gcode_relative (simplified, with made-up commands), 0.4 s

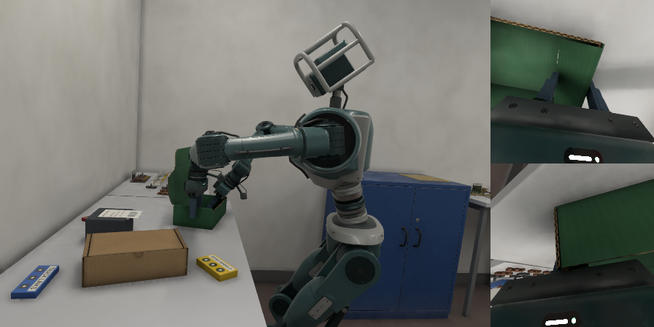R 488 -118 23, 57 5 -82, -7 100 1, 9. L 474 81 51, 1 -3 -100, -5 100 -3, 51. Base. Camera 71 1118 379, 22 -97 -12, -97 -23 8

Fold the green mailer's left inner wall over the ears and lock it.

T1 G91 G1 X0.0 Y0.0 Z0.0 A0.0 B0.0 C0.0 S7.8
T2 G91 G1 X4.5 Y7.5 Z-19.1 A1.8 B-16.1 C0.2 S36.1
